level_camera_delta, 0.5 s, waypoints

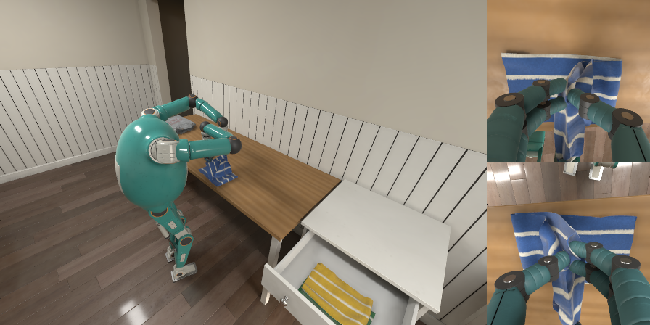R -202 724 1194, 6 100 -6, -69 9 72, 0, tips 0 -7 143, 12 8 146, -12 7 145. L -102 721 1288, 7 100 -6, 66 -9 -75, 0, tips 0 7 144, 12 -10 146, -12 -9 145. Base. Camera 1666, 2 52 85, 100 -5 0

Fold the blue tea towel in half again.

R477540529489486492500t500507497i500493497m500493497 L477540530492515488500t500491496i500508497m500508497 B500500500
